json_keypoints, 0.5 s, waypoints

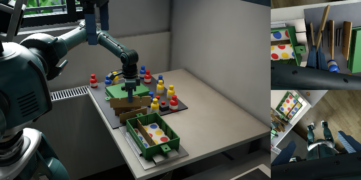R 351 -25 1410, 0 0 -100, 0 -100 0, 110. L 368 343 984, 0 1 -100, -22 98 1, 2. Base. Camera 529 -637 1597, -12 86 -49, 99 13 -1
{"right": {"points": [351.4, -25.3, 1529.9, 351.5, 39.8, 1409.9, 351.4, -90.2, 1409.8]}, "left": {"points": [368.6, 342.0, 1103.6, 366.0, 353.5, 983.7, 370.8, 332.0, 983.5]}, "base": [0.0, 0.0, 0.000]}

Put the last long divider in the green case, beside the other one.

{"right": {"points": [351.3, -25.3, 1529.9, 351.3, 39.8, 1409.9, 351.3, -90.2, 1409.8]}, "left": {"points": [428.5, 286.0, 1113.2, 432.5, 295.7, 993.2, 425.6, 276.8, 993.2]}, "base": [-0.2, -0.1, 0.000]}
